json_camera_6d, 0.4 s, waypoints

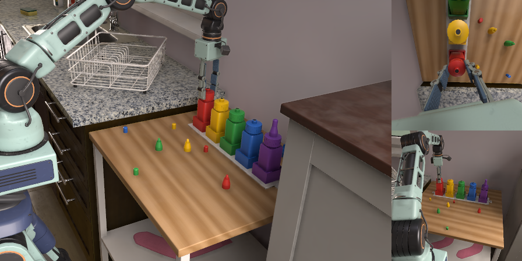R 42 -137 1479, -5 89 46, -68 31 -67, 46. Base. Camera 700, 5 -89 -46
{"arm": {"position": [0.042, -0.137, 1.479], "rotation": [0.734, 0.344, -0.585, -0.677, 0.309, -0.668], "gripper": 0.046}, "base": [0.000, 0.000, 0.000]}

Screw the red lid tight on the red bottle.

{"arm": {"position": [0.041, -0.137, 1.480], "rotation": [0.132, 0.462, -0.877, -0.990, 0.019, -0.139], "gripper": 0.045}, "base": [-0.001, 0.000, 0.000]}
